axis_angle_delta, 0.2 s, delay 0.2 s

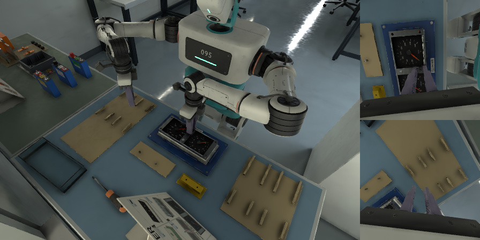R 376 -224 125, 0 0 -100, -69 -73 0, 28. L 297 52 59, 0 -1 -100, -100 -10 0, 20. Base. Camera 755 340 748, -52 -40 -76, -61 79 1

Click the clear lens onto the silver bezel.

right position: 0.0 0.0 0.0
left position: 0.0 0.0 1.1; rotation: 0.19 -0.22 0.96 0.3; gripper: 2.6
base: 0.0 0.0 0.0
